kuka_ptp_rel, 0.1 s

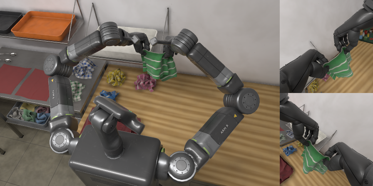R joints 103 34 -55 101 81 -94 54, 452 -79 580, 6 24 -97, 95 27 12, 0, tips 17 45 122, 20 60 126, 5 58 125, -13 54 122, -28 56 109. L joints 110 28 -65 98 83 -86 58, 454 18 580, 5 -24 -97, -94 31 -12, 0, tips 15 -46 121, 21 -59 125, 4 -57 124, -12 -55 122, -28 -56 109. Torso joints 385. Base. Camera -302 -248 1293, 58 25 -78, 27 -96 -10

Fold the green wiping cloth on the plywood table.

; hold
